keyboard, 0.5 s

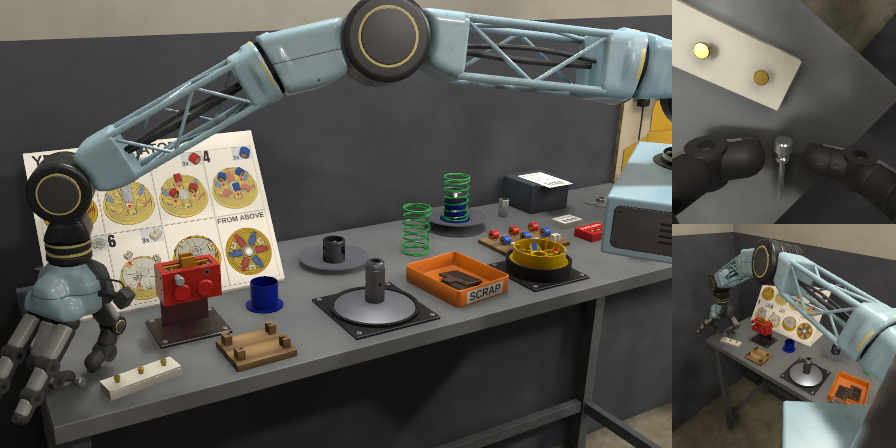R -363 548 913, -2 100 -3, -46 -4 -89, 24, tips 0 -25 158, 30 125 157, 0 23 160, -30 125 157. Camera 568, 0 33 94, 100 0 0

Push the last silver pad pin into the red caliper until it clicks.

> f14 x1 thumb 0 1 0 middle 0 -1 0
